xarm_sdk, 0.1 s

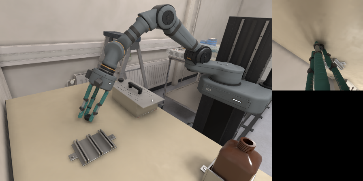R 694 -270 26, 50 2 -87, -87 -3 -50, 36. Base. Camera 876 233 409, -60 -66 -45, -76 64 7
arm.set_servo_cartesian([694.4, -270.5, 25.5, -150.0, -0.1, -87.9])
arm.set_gripper_position(237)
base.move(0.0, 0.0, 0.0)

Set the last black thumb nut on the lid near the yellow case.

arm.set_servo_cartesian([691.6, -268.2, 37.5, -150.0, -0.1, -86.9])
arm.set_gripper_position(212)
base.move(0.1, 0.0, 0.0)
